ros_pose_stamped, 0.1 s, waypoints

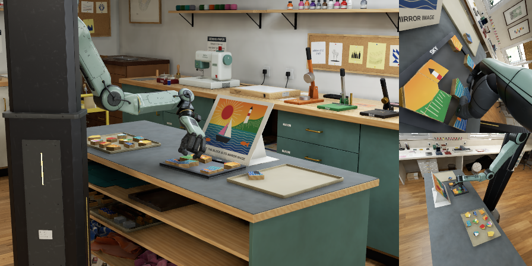R 259 -449 41, -26 28 -92, -74 -67 0, 26, tips 22 25 128, 22 88 131, 8 52 89, -13 48 79. Base. Camera -2019 -658 599, 98 7 -20, 7 -100 0
pose: {position: {x: 0.2587, y: -0.4493, z: 0.0405}, orientation: {x: -0.897, y: 0.396, z: 0.179, w: 0.077}}
gripper: {position: 0.0259}
thumb: {thumb_x: 0.0216, thumb_y: 0.0249, thumb_z: 0.1284}
index: {index_x: 0.0220, index_y: 0.0876, index_z: 0.1308}
middle: {middle_x: 0.0079, middle_y: 0.0522, middle_z: 0.0893}
ring: {ring_x: -0.0133, ring_y: 0.0483, ring_z: 0.0794}
base: {forward: 0.0000, left: 0.0000, turn_left: 0.000}

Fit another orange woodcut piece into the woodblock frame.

pose: {position: {x: 0.2607, y: -0.4465, z: 0.0522}, orientation: {x: -0.897, y: 0.398, z: 0.178, w: 0.076}}
gripper: {position: 0.0257}
thumb: {thumb_x: 0.0216, thumb_y: 0.0259, thumb_z: 0.1284}
index: {index_x: 0.0220, index_y: 0.0866, index_z: 0.1298}
middle: {middle_x: 0.0079, middle_y: 0.0522, middle_z: 0.0895}
ring: {ring_x: -0.0133, ring_y: 0.0481, ring_z: 0.0786}
